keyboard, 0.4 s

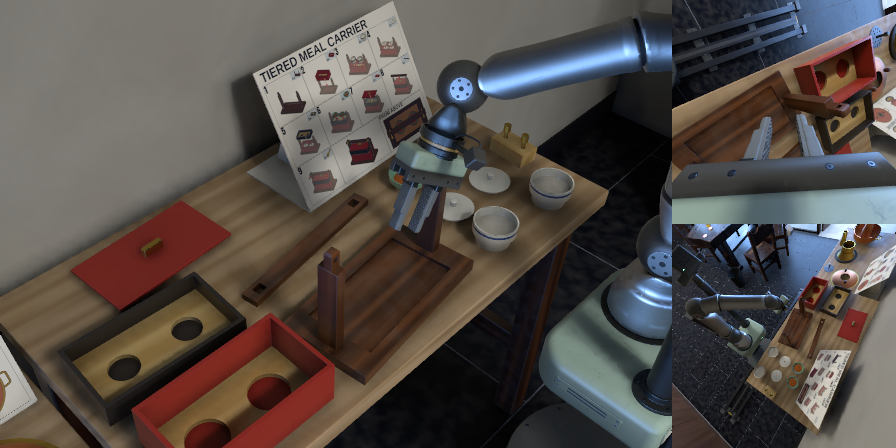R 119 818 909, -33 87 -36, -79 -47 -39, 30. Base. Camera 1849, 1 67 74, 100 -1 0

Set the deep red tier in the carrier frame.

> a54 f18 s68 k14 e20 l5
